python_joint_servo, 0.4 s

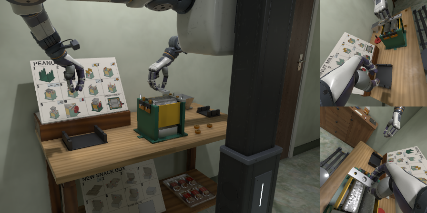R joints 64 34 -90 113 67 -48 -4, 402 17 1018, -1 0 -100, 12 99 0, 21, tips 15 26 125, 24 61 125, 6 61 125, -10 43 56, -22 42 51. L joints 74 92 -98 110 114 -40 -55, 408 389 1048, 0 0 -100, -57 82 0, 17, tips 15 -31 124, 24 -63 126, 7 -63 125, -10 -40 66, -21 -39 60. Torso joints 876. Base. Camera -586 644 1261, 81 -52 -28, -54 -84 1
right.servo_j([1.123, 0.595, -1.577, 1.976, 1.173, -0.840, -0.068])
right.gripper.move(0.021)
right.move_thumb(0.015, 0.026, 0.125)
right.move_index(0.024, 0.061, 0.125)
right.move_middle(0.006, 0.061, 0.125)
right.move_ring(-0.010, 0.043, 0.056)
right.move_little(-0.022, 0.042, 0.051)
left.servo_j([1.292, 1.605, -1.718, 1.928, 1.986, -0.696, -0.959])
left.gripper.move(0.017)
left.move_thumb(0.015, -0.031, 0.124)
left.move_index(0.024, -0.063, 0.126)
left.move_middle(0.007, -0.063, 0.125)
left.move_ring(-0.010, -0.040, 0.066)
left.move_little(-0.021, -0.039, 0.060)
torso.move(0.876)
base.move(0.000, 0.000, 0.000)

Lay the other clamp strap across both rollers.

right.servo_j([1.112, 0.415, -1.592, 1.779, 1.246, -0.823, -0.221])
right.gripper.move(0.006)
right.move_thumb(0.017, 0.044, 0.119)
right.move_index(0.023, 0.051, 0.122)
right.move_middle(0.006, 0.052, 0.121)
right.move_little(-0.021, 0.042, 0.051)
left.servo_j([1.292, 1.606, -1.717, 1.931, 1.985, -0.695, -0.957])
left.move_thumb(0.015, -0.032, 0.124)
